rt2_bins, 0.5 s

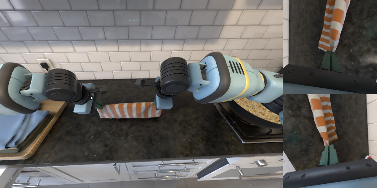R 457 -68 1081, 42 7 -90, 90 -1 43, 2. L 462 191 1048, 42 -16 -90, -91 2 -42, 3. Base. Head 0 42. Camera 143 0 1411, 74 0 -67, 0 -100 0

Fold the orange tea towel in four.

0 99 126 89 126 120 123 255 104 126 99 133 118 125 255 128 128 128 128 128
